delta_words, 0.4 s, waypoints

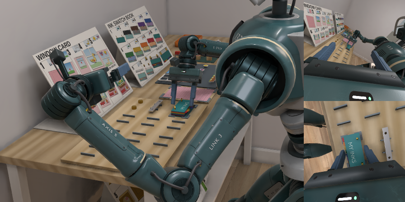R 81 605 1480, -16 91 -39, -93 0 37, 57. L -131 340 1027, 31 7 95, 90 -33 -27, 110. Base. Camera 652, -2 37 93, 100 5 0

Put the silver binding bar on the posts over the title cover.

R down 1 open 4 L right 0 B500500500
